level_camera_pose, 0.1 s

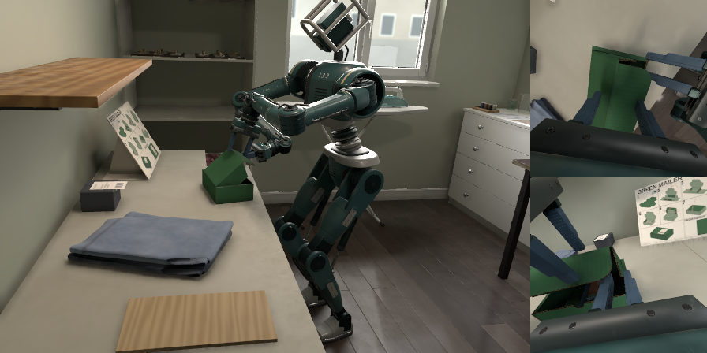R -88 486 1630, -92 19 -36, -36 3 93, 19. L -92 441 1559, -32 94 -12, 88 34 33, 60. Base. Camera 600, 1 33 94, 100 -4 0
R478621657408519464464503593019 L477610640468594488588534533060 B500500500

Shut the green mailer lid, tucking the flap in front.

R477620663418528451447494585040
